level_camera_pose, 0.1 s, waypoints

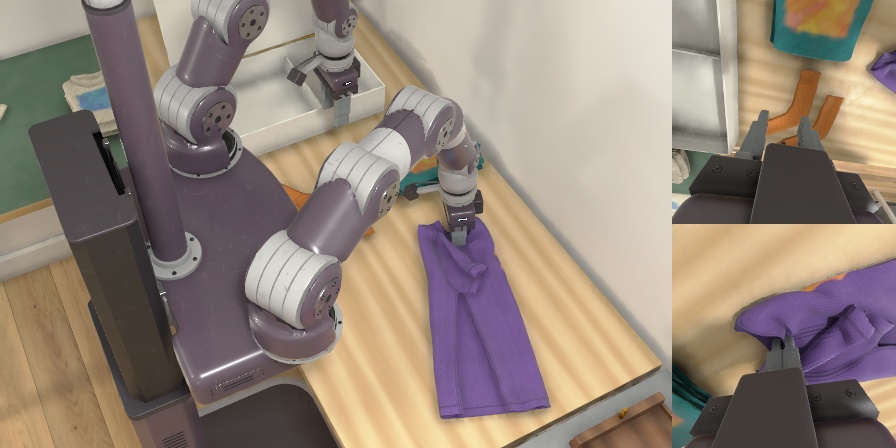R 239 1297 1015, 11 99 -4, 8 -5 -100, 5. L -3 1123 1194, 0 100 0, 45 0 -89, 43. Base. Camera 1313, 0 78 63, 100 0 0
R560824504511599496508495400005 L499781548500600500545500411043 B500500500

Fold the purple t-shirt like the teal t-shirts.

R560825503511599495510494401007 L499781549 B501500500
